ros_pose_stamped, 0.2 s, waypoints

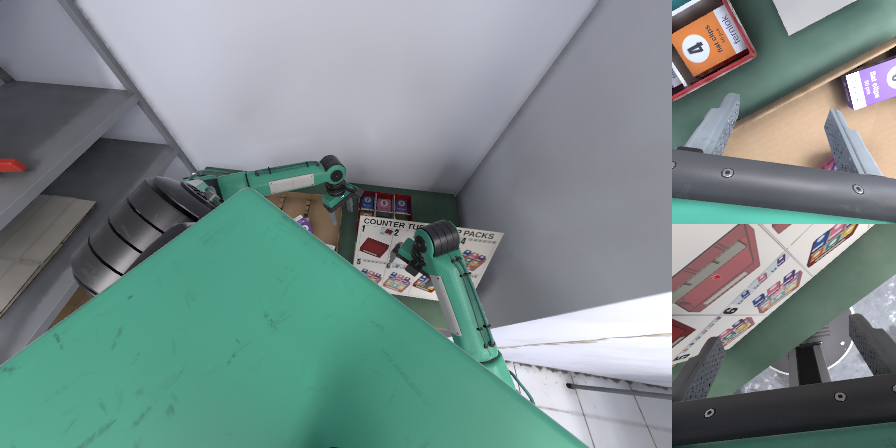R 423 24 1010, 0 0 -100, 0 -100 0, 110. L 486 333 944, -2 -25 -97, -100 9 0, 76. Base. Camera 107 47 1657, 40 33 -85, 64 -77 0
right_pose: {position: {x: 0.4233, y: 0.0239, z: 1.0105}, orientation: {x: 1.000, y: 0.000, z: -0.001, w: 0.001}}
right_gripper: {position: 0.1100}
left_pose: {position: {x: 0.4861, y: 0.3328, z: 0.9440}, orientation: {x: 0.671, y: -0.731, z: 0.085, w: 0.093}}
left_gripper: {position: 0.0760}
base: {forward: 0.0000, left: 0.0000, turn_left: 0.000}

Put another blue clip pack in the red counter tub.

right_pose: {position: {x: 0.4237, y: 0.0235, z: 1.0101}, orientation: {x: 1.000, y: 0.000, z: 0.000, w: 0.001}}
left_pose: {position: {x: 0.4372, y: 0.3828, z: 0.9435}, orientation: {x: 0.867, y: -0.496, z: 0.047, w: 0.028}}
base: {forward: 0.0000, left: 0.0002, turn_left: 0.000}
